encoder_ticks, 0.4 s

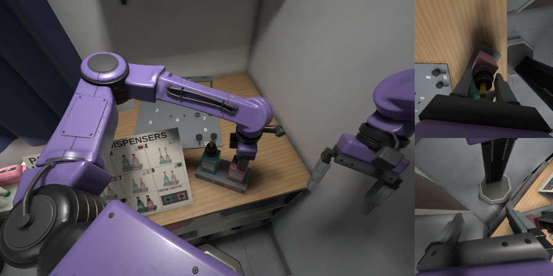R joints 162 -4 14 109 36 -97 42, 362 -146 311, -48 0 -88, 0 100 0, 94. L joints 99 35 75 111 -58 -94 -144, 435 78 167, 0 0 -100, -92 -40 0, 49. Torso joints 772. Base. Head 28 54. Camera 115 34 698, 52 27 -81, 46 -89 0
3892,2005,2208,3286,2453,948,2521,94,3176,2443,2904,3312,1387,983,414,49,772,0,0,2048,2362,2662

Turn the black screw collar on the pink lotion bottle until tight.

3891,2005,2208,3286,2453,949,2520,94,3271,2412,2804,3308,1416,1073,1033,49,773,0,0,2048,2362,2662
